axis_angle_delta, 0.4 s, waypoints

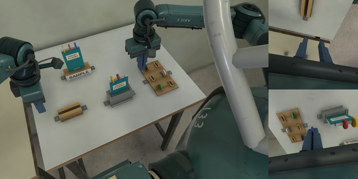R 471 -39 977, -1 1 -100, 1 100 1, 4. L 457 327 984, 1 11 -99, -100 1 -1, 30. Base. Camera 53 215 1492, 52 -28 -81, -46 -89 2

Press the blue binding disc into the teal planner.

right position: 1.2 6.2 -0.4; rotation: 0.81 -0.53 -0.25 0.8; gripper: 0.0
left position: 0.0 0.0 0.0
base: 0.0 0.0 0.0
